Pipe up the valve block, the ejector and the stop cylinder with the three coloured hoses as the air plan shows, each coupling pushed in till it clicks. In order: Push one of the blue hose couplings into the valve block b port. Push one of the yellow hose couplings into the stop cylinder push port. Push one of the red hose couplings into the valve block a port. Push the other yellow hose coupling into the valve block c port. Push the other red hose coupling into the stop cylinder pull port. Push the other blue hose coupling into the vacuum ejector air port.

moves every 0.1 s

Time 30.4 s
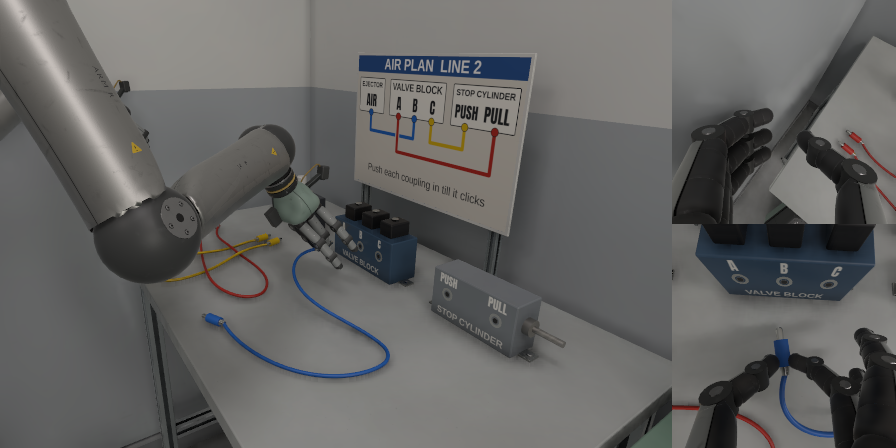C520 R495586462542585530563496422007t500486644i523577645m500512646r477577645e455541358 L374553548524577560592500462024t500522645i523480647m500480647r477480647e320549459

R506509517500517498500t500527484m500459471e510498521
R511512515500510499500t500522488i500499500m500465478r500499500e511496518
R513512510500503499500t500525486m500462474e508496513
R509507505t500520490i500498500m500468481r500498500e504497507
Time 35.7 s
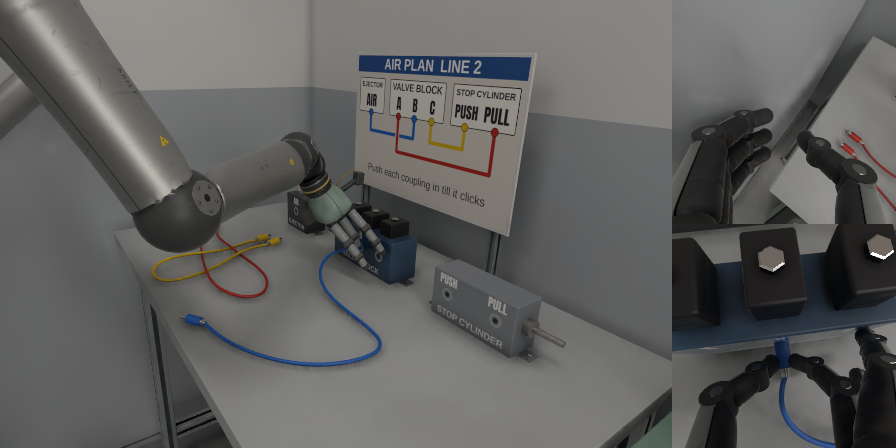C520 R512592475546587520549494413006t500487643i523578645m500512646r477578646e456542378 L374553548525576560593500462024t500522645i523480647m500480647r477480647e320549460

hold
R505498502
R502498500
R500498498
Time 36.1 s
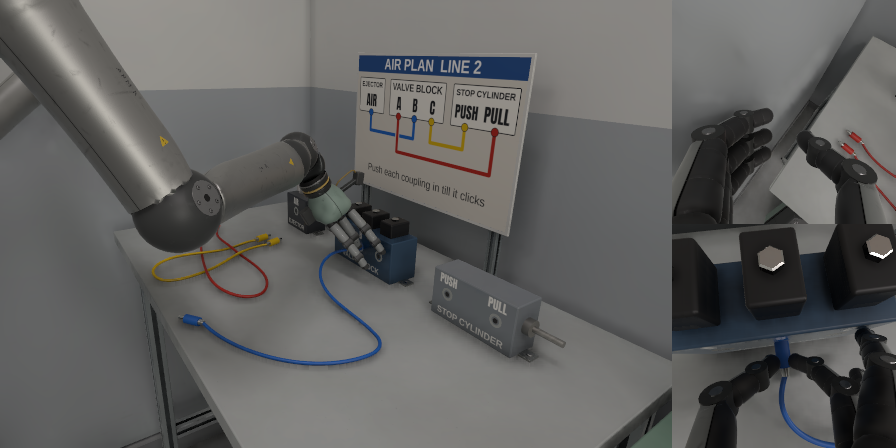C520 R512592474546587520549494413006t500487643i523578645m500511646r477578646e456542377 L374553548524577560593500462024t500522645i523480647m500480647r477480647e320549459

R499498497
R498498497
hold
Rt500526485m500460472
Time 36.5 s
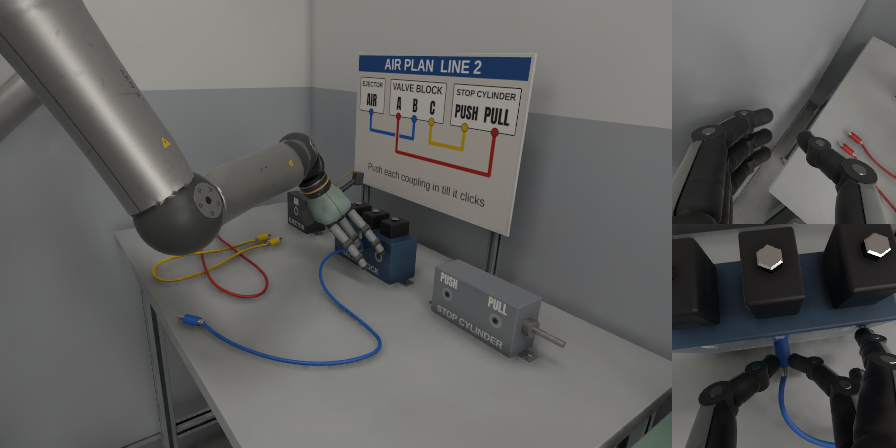C520 R512592474546586520549494413007t500487643i523578645m500511646r477578646e456542376 L374553548524577560593500462024t500522645i523480647m500480647r477480647e320549459

Rt500529483m500457468
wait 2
R499499499t500516493m500475487
Rt500499500m500499500
R500499499m500501500
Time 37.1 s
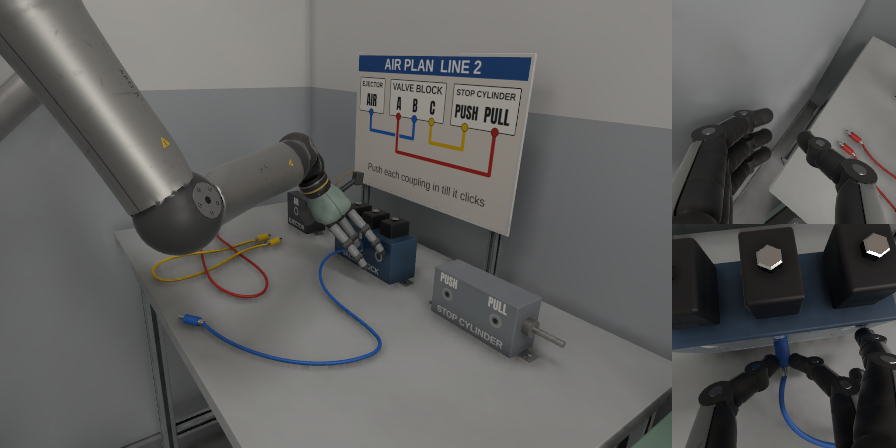C520 R512592474546586520549494413008t500486644i523578645m500512646r477578646e456542376 L374553548524577560593500462024t500522645i523480647m500480647r477480647e320549459

R501498500
R498493498t500500499m500500499
R494487497m500500499
R485483498501499500500t500496500i500502499m500505500r500502499
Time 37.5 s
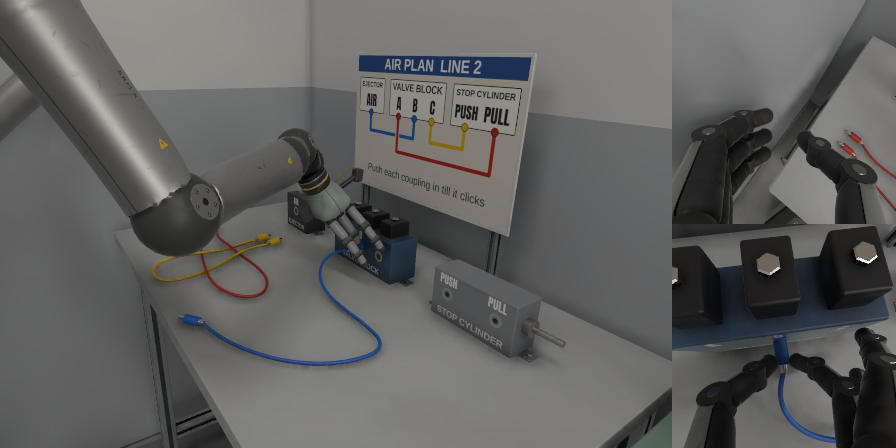C520 R511589474546586520549495413010t500485643i523578645m500513646r477578646e455542376 L374553548524577560592500462024t500522645i523480647m500480647r477480647e320549459

R476483502501497500500t500494501i500513493m500507501r500513493
R466489511501494500500i500514492r500514492
R458497520502492500500t500496501i500514492r500514492
R453502525503491499500i500512492m500502500r500512491
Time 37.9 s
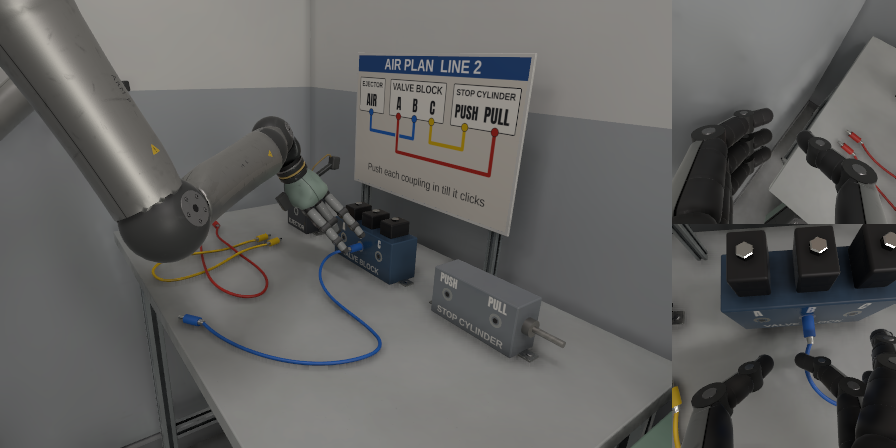C520 R497585479544586526556496417021t500480644i523591638m500519647r477591638e452544375 L374553548524577560593500462024t500522645i523480647m500480647r477480647e320549459

R454501525503491499500i500510492r500510492e505497508
R454501524503491500500r500505496e502498511
R454501524503491500500i500504496r500508493e497500513
R454501524503491500500i500503498r500507494e497500515
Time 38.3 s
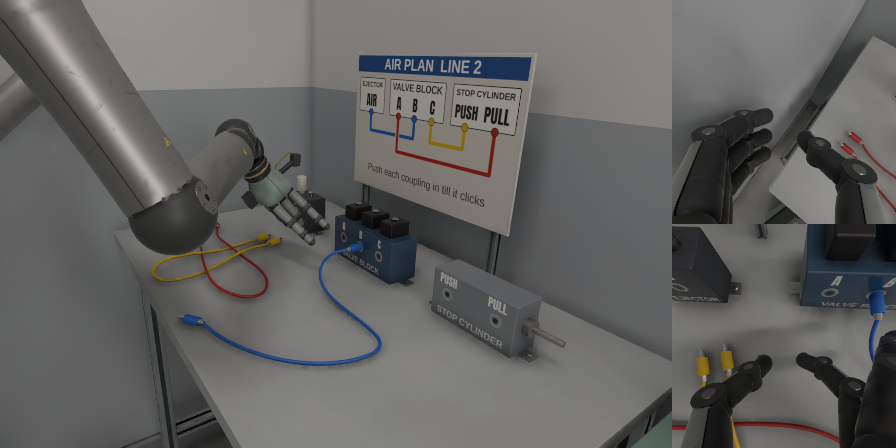C520 R478586490541584535566499425024t500479645i523597634m500520646r477599633e454543379 L374553548524577560593500462024t500522645i523480647m500480647r477480647e320549459

R455502523503491500500i500502498r500504496e499499517
R460501521502492500500i500504496e499498517
R468501516502493500500t500499500i500504496
R478501511502495500500
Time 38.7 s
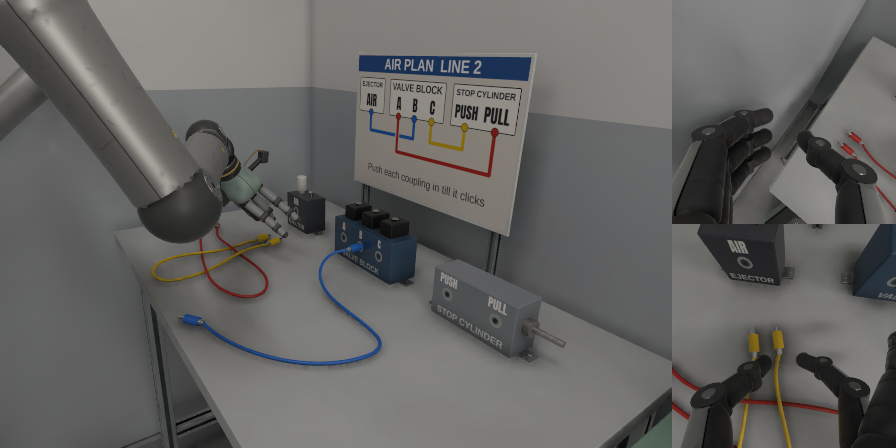C520 R461587500537583542574500433024t500479645i523600631m500520646r477602629e454542386 L374553548524577560593500462024t500522645i523480647m500480647r477480647e320549459

R487500506
R494499502
hold
hold
